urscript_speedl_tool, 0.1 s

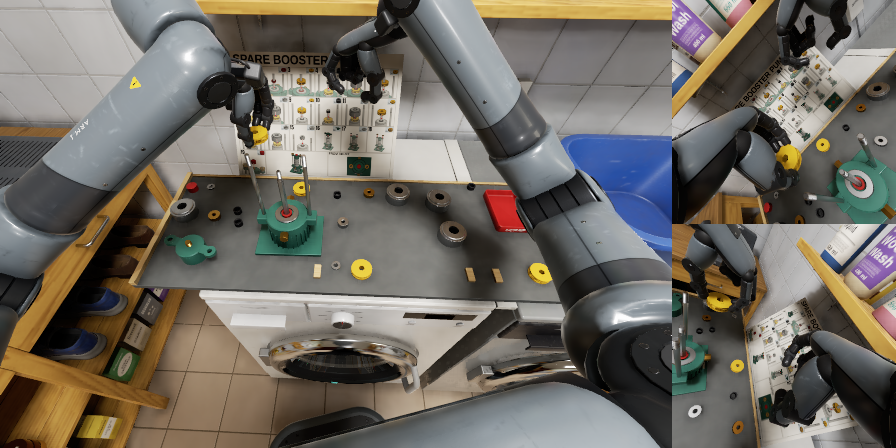R 33 270 515, 0 100 -1, -74 1 67, 20, tips 17 21 108, 26 71 109, 6 44 74, -13 40 66. L -141 293 443, -5 100 2, -25 1 -97, 35, tips 16 -19 123, 26 -71 124, 6 -72 125, -13 -42 57. Base. Head -12 52. Camera 546, 0 78 62, 100 0 0

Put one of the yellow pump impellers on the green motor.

speedl(in_tool([0.000, 0.000, 0.000, 0.00, 0.00, 0.00]), a=5) # right
rq_move(202) # right
set_thumb([0.000, 0.000, 0.000]) # right
set_index([0.000, 0.000, 0.000]) # right
set_middle([0.000, 0.000, 0.000]) # right
set_ring([0.000, 0.000, 0.000]) # right
speedl(in_tool([0.133, 0.110, 0.017, -0.05, 0.05, -0.32]), a=5) # left
rq_move(200) # left
set_thumb([0.000, 0.000, 0.000]) # left
set_index([0.000, 0.000, 0.000]) # left
set_middle([0.000, 0.000, 0.000]) # left
set_ring([0.000, 0.000, 0.000]) # left
set_base([0.000, 0.000, 0.00])
set_head([0.00, 0.00])
